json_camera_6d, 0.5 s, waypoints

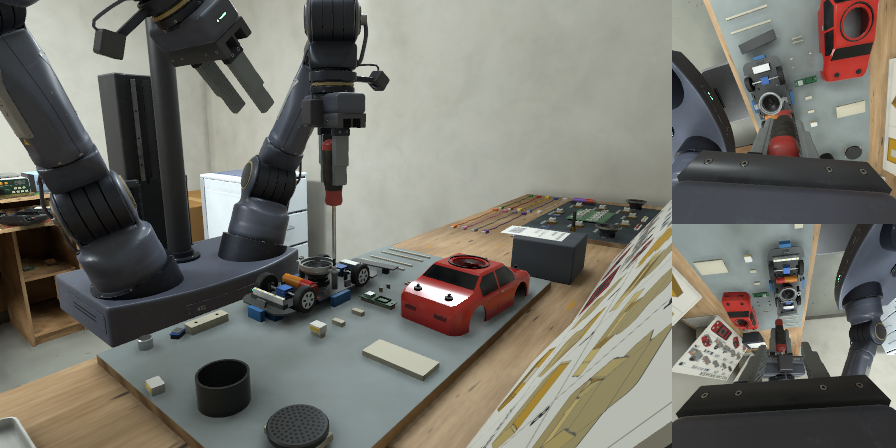R -111 -156 549, 45 60 66, -75 -15 65, 48. L -4 -74 668, 0 97 24, 48 20 -85, 29. Base. Camera 298, -1 -97 -23
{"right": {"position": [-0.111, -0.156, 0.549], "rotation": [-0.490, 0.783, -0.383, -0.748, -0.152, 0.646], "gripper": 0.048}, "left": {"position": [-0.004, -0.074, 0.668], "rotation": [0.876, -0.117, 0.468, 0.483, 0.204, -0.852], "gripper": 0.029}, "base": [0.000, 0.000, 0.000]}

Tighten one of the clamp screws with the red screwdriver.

{"right": {"position": [-0.112, -0.156, 0.549], "rotation": [-0.491, 0.783, -0.383, -0.748, -0.153, 0.646], "gripper": 0.048}, "left": {"position": [-0.001, -0.073, 0.667], "rotation": [0.824, 0.121, -0.554, -0.567, 0.193, -0.801], "gripper": 0.000}, "base": [0.000, 0.000, 0.000]}
